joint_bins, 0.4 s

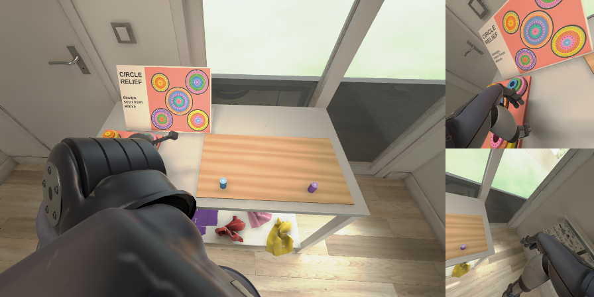R joints 91 35 -64 117 -115 105 -108, 499 -101 450, 0 0 -100, 100 0 0, 96, tips 15 -12 123, 21 106 124, 4 106 125, -13 107 122, -28 104 102. L joints -38 12 47 123 7 -73 48, 191 574 94, 2 3 -100, -25 -97 -3, 41, tips 15 -19 124, 24 -74 126, 7 -75 125, -10 -40 66, -22 -40 59. Torso joints 808. Base. Head 49 52. Camera 100 57 712, 40 47 -79, 76 -66 0

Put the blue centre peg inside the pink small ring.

127 128 128 128 127 127 128 255 128 128 128 128 128 128 128 128 128 128 128 128 128 128 128 125 129 86 151 116 130 120 108 128 128 128 128 128 128 128 128 128 128 128 128 128 128 128 129 128 128 128 128 128
